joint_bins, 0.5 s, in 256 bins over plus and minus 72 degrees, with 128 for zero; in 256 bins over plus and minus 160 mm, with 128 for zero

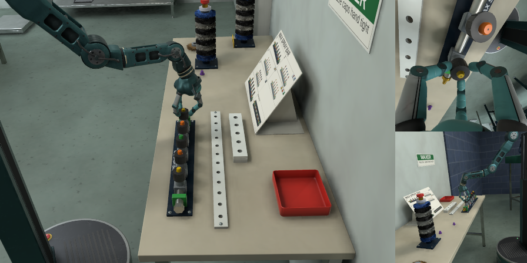R joints 3 31 56 -14 -63 -150, 562 -39 112, -18 10 -98, -85 49 21, 37, tips 0 -30 152, 22 13 152, -22 13 151. Torso joints 839. Base. Camera 143 -1209 895, 31 75 -58, 92 -40 -3

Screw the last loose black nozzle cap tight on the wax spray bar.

129 128 128 139 131 103 63 128 128 128 128 128 128 127 128 129 128 128 128 128
